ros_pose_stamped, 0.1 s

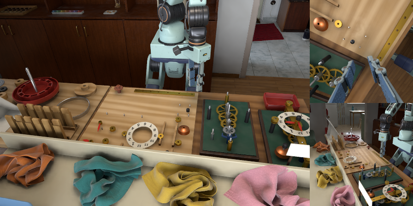R 390 154 123, 0 1 -100, -74 -68 0, 36. Base. Camera 1243 196 681, -77 -20 -61, -21 98 -6
pose: {position: {x: 0.3901, y: 0.1540, z: 0.1228}, orientation: {x: -0.915, y: 0.402, z: 0.003, w: 0.003}}
gripper: {position: 0.0363}
base: {forward: 0.0000, left: 0.0000, turn_left: 0.000}

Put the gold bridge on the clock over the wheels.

pose: {position: {x: 0.3670, y: 0.1067, z: 0.1102}, orientation: {x: -0.863, y: 0.505, z: 0.002, w: -0.001}}
base: {forward: 0.0001, left: -0.0001, turn_left: 0.000}
